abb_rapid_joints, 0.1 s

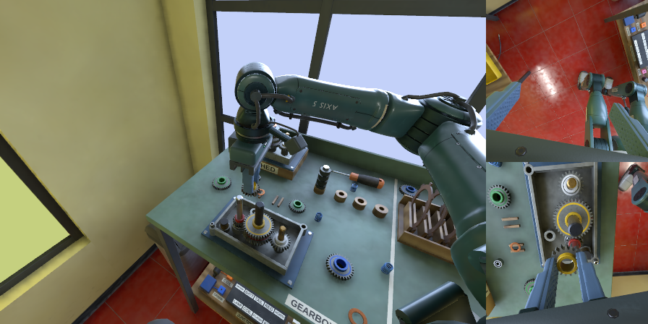R joints 90 43 -78 112 -86 101 22, 415 -161 179, 1 0 -100, -73 68 -1, 24. L joints 139 82 -111 120 110 -111 40, 319 367 270, -1 0 -100, 0 -100 0, 110. Torso joints 371. Base. Head -20 38. Camera 110 -30 492, 74 -27 -61, -34 -94 0
T_ROB_R: MoveAbsJ [89.9,43.4,-78.3,112.0,-86.3,100.6,22.0], vmax, fine, tool0;
T_ROB_R: g_MoveTo 24.1;
T_ROB_L: MoveAbsJ [138.6,82.1,-110.6,119.8,110.2,-110.7,40.3], vmax, fine, tool0;
T_ROB_L: g_MoveTo 110.0;
Set_torso [370.6];
Set_base [0.0,0.0,0.0];
Set_head [-20.1,37.7];

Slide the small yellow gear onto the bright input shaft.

T_ROB_R: MoveAbsJ [89.2,40.0,-79.1,110.0,-87.7,99.8,23.1], vmax, fine, tool0;
T_ROB_R: g_MoveTo 0.1;
T_ROB_L: MoveAbsJ [138.6,82.0,-110.6,119.9,110.3,-110.7,40.4], vmax, fine, tool0;
Set_base [0.2,0.1,0.0];
